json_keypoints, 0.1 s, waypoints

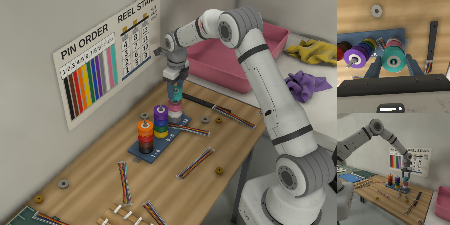R 162 -618 935, 0 0 -100, -81 -59 0, 55. Base. Camera 627 495 1896, -27 -70 -66, -93 36 1
{"arm": {"points": [161.8, -618.4, 1054.6, 192.5, -596.2, 934.6, 131.5, -640.6, 934.5]}, "base": [0.0, 0.0, 0.000]}

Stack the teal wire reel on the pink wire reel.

{"arm": {"points": [161.6, -618.4, 1030.3, 190.7, -597.7, 910.3, 133.1, -639.6, 910.2]}, "base": [0.6, 0.0, 0.000]}
